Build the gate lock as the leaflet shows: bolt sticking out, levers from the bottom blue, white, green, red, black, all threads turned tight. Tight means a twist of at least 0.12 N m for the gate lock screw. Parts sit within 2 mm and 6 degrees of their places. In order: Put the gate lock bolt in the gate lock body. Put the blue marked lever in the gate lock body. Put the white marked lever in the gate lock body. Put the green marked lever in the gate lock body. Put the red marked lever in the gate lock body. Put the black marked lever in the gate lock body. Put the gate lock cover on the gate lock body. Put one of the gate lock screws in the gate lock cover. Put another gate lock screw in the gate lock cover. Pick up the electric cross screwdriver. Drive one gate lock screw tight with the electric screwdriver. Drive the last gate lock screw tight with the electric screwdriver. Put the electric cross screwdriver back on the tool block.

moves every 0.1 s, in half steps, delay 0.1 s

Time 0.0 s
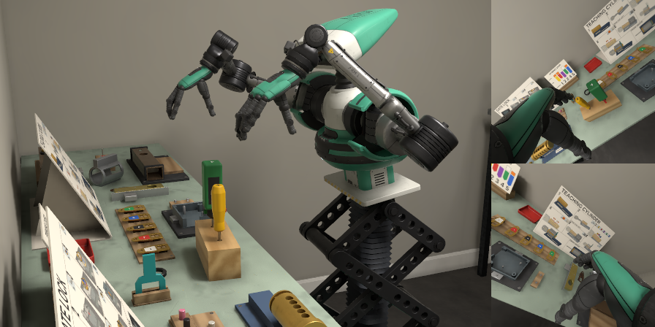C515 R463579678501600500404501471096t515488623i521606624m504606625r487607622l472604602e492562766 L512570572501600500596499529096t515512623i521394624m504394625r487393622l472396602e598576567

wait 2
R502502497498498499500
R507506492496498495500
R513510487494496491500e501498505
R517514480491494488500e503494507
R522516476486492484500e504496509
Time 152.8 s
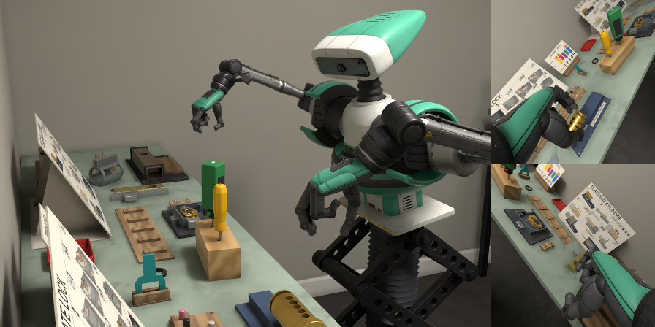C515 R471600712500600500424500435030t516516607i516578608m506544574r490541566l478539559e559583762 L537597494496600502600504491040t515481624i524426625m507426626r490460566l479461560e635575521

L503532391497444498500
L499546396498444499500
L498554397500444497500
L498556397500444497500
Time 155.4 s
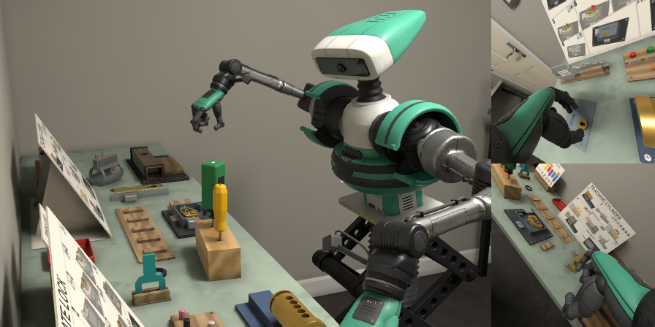C515 R471600712500600500424500435030t516516607i516578608m506544574r490541566l478539559e559583762 L538634438500600500560500580040t515481624i524426625m506426626r490460566l479461560e616585514

L502516507
L504524508
L504528508
L504526505
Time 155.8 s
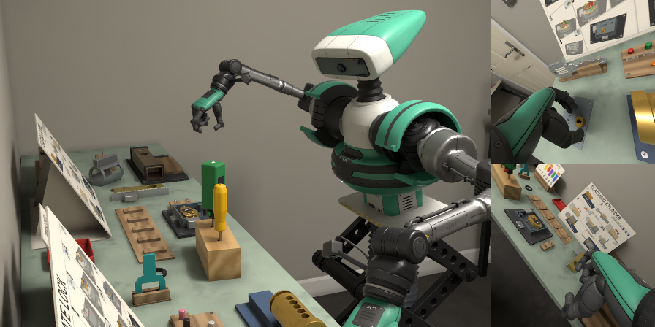C515 R471600712500600500424500435030t516516607i516578608m506544574r490541566l478539559e559583762 L539638439500600500560500580040t515481624i524426625m506426626r490460566l479461560e617585514

L502518501
L500508500499500502500
hold
hold
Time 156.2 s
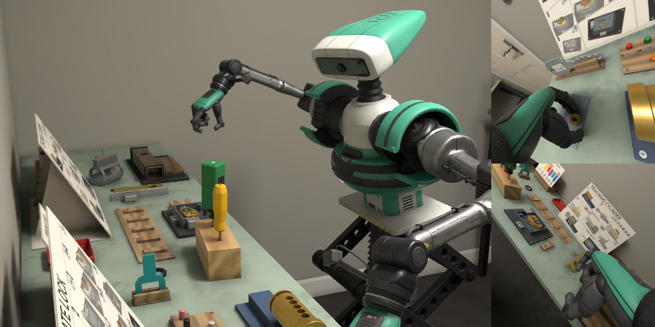C515 R471600712500600500424500435030t516516607i516578608m506544574r490541566l478539559e559583762 L539641440500600500560500580040t515481624i524426625m506426626r490460566l479461560e618585514

hold
Lt500497500i500502500m500503500
Lt500491500i500508500m500509500
Lt500488500i500511500m500513500
Lt500489500i500512500m500513500
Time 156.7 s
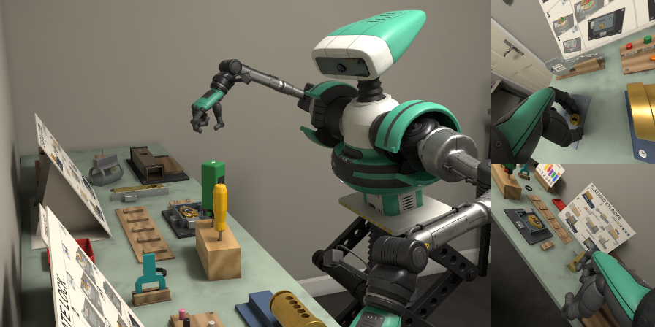C515 R471600712500600500424500435030t516516607i516578608m506544574r490541566l478539559e559583762 L539641440500600500560501580030t515476624i524430625m506431626r490460566l479461560e618585514

Li500505500m500506500
Lt500501500i500505500m500500499
Lt500494498i499502499m500505498r500500499l500500499
Lt501483495i499507498m499510496r500500497l501500498
Lt503473490i498511496m499515494l501500497
Lt503472489i498512495m499516493r500500497
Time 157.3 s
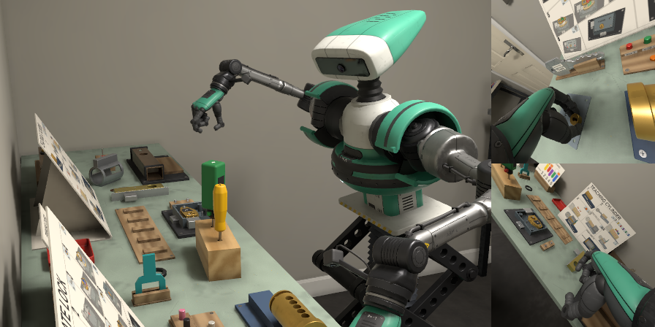C515 R471600712500600500424500435030t516516607i516578608m506544574r490541566l478539559e559583762 L539641440500600500560500580016t515470624i524439625m506437626r490460565l479461559e618585514

R498500499 L500498500t503472489i498513495m499516493r500500497l501500497
R494502491499496502500 L500488500r500500497
R485506479498492503500 L500472500r500500497l501500498
R469514460496484505500 L500444500r500500497l500500498
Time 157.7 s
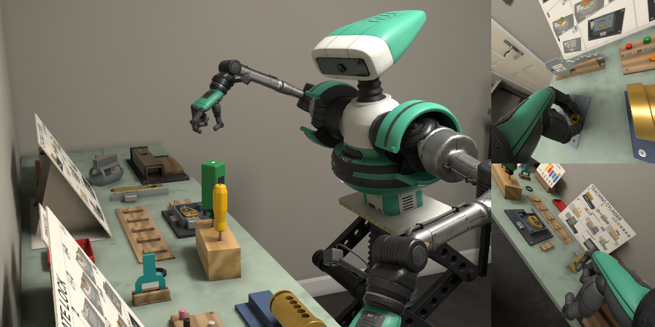C515 R470601711500600500425499434030t516516607i516578608m506544574r490541566l478539559e558583762 L539640440500600500560500580015t515469624i524439625m506438626r490460561l479461555e618585514

R455522443496478509500 L500420503
R443528429495472511500 L497404515500502500500r500499497l500500498
R437530420491468513500 L490400530500506500500
R434530414489466512500 L483404550500508500500
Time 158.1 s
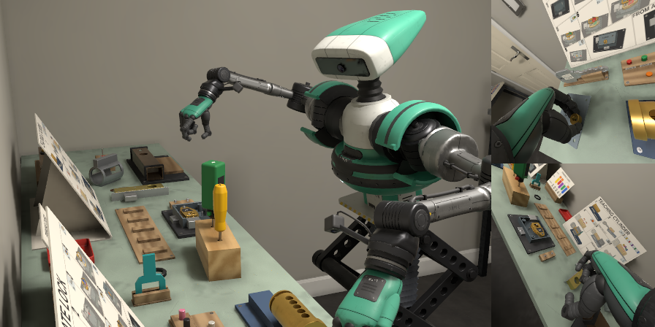C515 R461605699495600496437493423030t516516607i516578608m506544574r490541566l478539559e549581761 L539625442500600500560500580015t515469624i524439625m505438626r490460558l479461553e619583515

R432532413489468512500 L479410566500512500500t502473489r500499499l500499499
R432532413489468512500 L473422582500514500500
R432532416489466512500 L468432591501518498500
R432530416487468511500 L463444599501520498500r499499499l500499499
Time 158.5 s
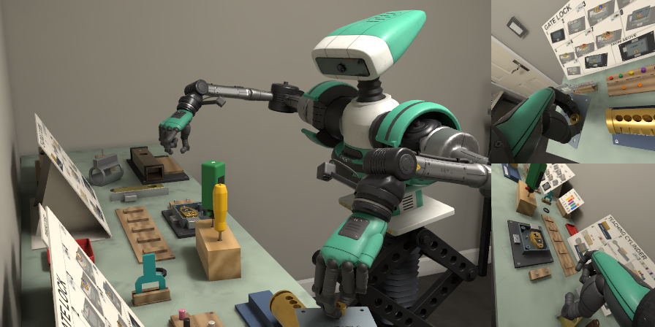C515 R448612681490599487457483411030t516516607i516578608m506544574r490541566l478539559e532580756 L534608455499600500567501575015t515468624i524439625m505438626r491459557l479460552e621580515

R435530420487470511500 L460454602500524500500
R445526430489474509500 L458462605500524500500
R457520444490478507500e446502456 L458466605500526500500t502474490r500498499l500499499
R471512462494484505500 L457468607503526500500
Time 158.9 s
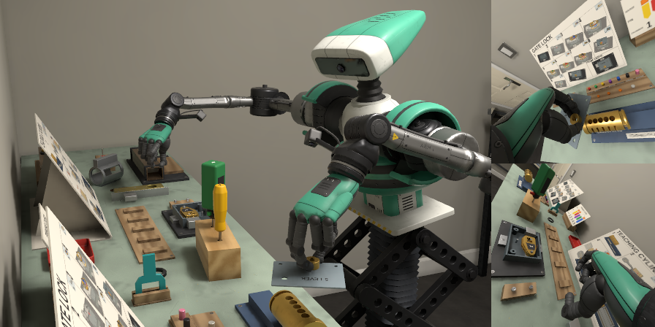C515 R436617665488597477477475406030t516516607i516578608m506544574r490541566l478539559e516581746 L526599475500600499577500563015t515468624i524439625m505438626r490458556l478459551e622579515

R479506477495490504500 L457468607503526500500
R491504491 L457468607500524500500
R497500498 L457466607500526500500e460504491
L458466605500526500500e456500493
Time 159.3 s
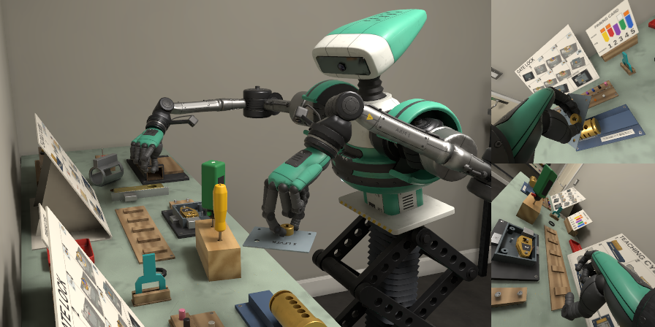C515 R432619661489596473483471406030t516516607i516578608m506544574r490541566l478539559e510581741 L517593496500600499587500549015t515468624i524439625m505438626r490457555l478458550e616580514

L458466605502526501500
L456468604500524500500
L456468604500524500500
L456468604500524500500
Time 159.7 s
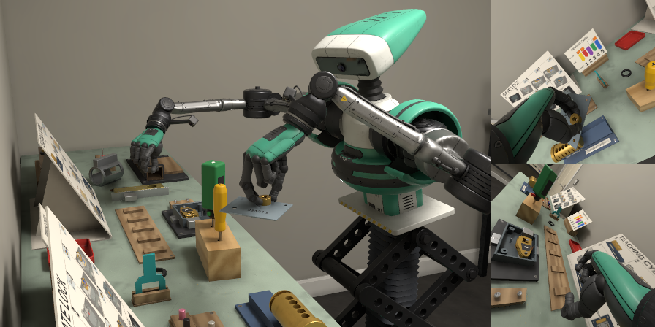C515 R432619661488596473483471406030t516516607i516578608m506544574r490541566l478539559e510582741 L508587517500600499594500533015t515468624i524439625m505438626r490457555l478458550e606580513

L459466604500524500500
L459466604500526500500e424490509
L459466604500526500500
L456466604502524501500
